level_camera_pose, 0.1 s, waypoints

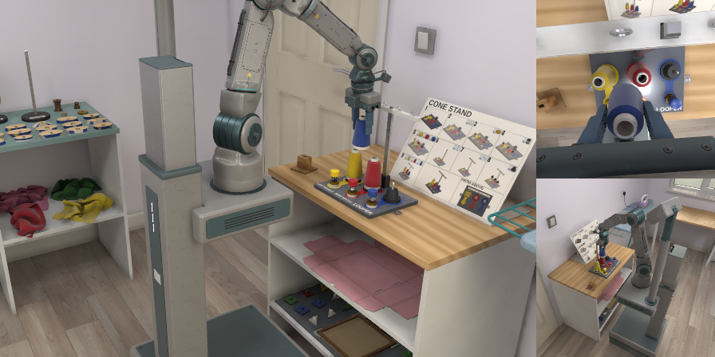R 297 547 1694, 8 100 6, 54 0 -84, 48. Base. Camera 1524, 0 39 92, 100 -1 0
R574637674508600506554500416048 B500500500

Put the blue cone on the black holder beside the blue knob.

R592642655508600505553500416038
